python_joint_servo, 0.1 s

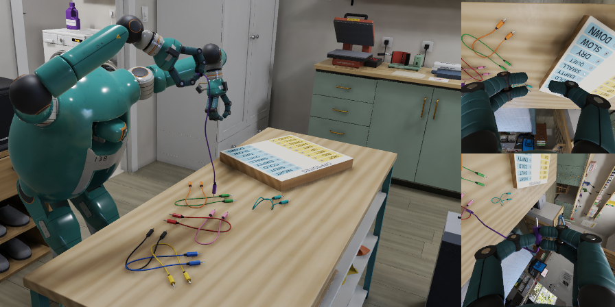R joints 123 71 -51 109 98 -62 8, 518 -21 440, 50 68 -53, 9 57 82, 5, tips 0 -12 130, 12 10 131, -12 10 131. L joints 99 91 -44 127 100 -96 -27, 434 265 226, 25 0 -97, 1 100 0, 30, tips 0 24 129, 12 -23 130, -12 -23 130. Torso joints 394. Base. Camera 1233 -1133 705, -44 82 -35, 87 49 6
right.servo_j([2.151, 1.236, -0.885, 1.908, 1.707, -1.079, 0.146])
right.gripper.move(0.005)
right.move_thumb(0.000, -0.012, 0.130)
right.move_index(0.012, 0.010, 0.131)
right.move_middle(-0.012, 0.010, 0.131)
left.servo_j([1.722, 1.589, -0.774, 2.223, 1.752, -1.681, -0.474])
left.gripper.move(0.030)
left.move_thumb(0.000, 0.024, 0.129)
left.move_index(0.012, -0.023, 0.130)
left.move_middle(-0.012, -0.023, 0.130)
torso.move(0.394)
base.move(0.000, 0.000, 0.000)

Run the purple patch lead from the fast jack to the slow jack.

right.servo_j([2.151, 1.236, -0.885, 1.909, 1.706, -1.079, 0.146])
right.gripper.move(0.000)
right.move_thumb(0.000, 0.004, 0.118)
right.move_index(0.012, -0.003, 0.123)
right.move_middle(-0.012, -0.003, 0.123)
left.servo_j([1.721, 1.590, -0.774, 2.223, 1.752, -1.680, -0.474])
left.move_index(0.012, -0.023, 0.131)
left.move_middle(-0.012, -0.023, 0.131)
